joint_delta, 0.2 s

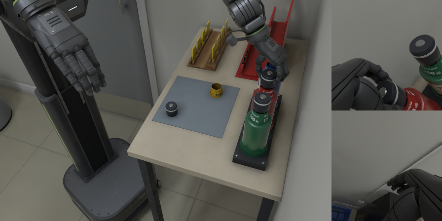R joints 134 41 -116 98 93 -68 55, 562 -176 490, 0 0 -100, 100 0 0, 81, tips 13 -10 103, 18 89 104, 3 90 105, -11 90 102, -24 88 86. L joints 87 41 -100 67 67 -48 44, 688 292 229, 1 0 -100, -99 -11 -1, 35, tips 12 -16 104, 20 -63 105, 4 -64 104, -9 -36 47, -18 -35 43. Torso joints 923. Base. Camera 984 -358 823, -53 45 -72, 71 69 -9

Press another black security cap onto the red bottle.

R504502501504501497501500 L505506503512503488499502t500500500i500499500m500499501r500500500l500500500 B500500500
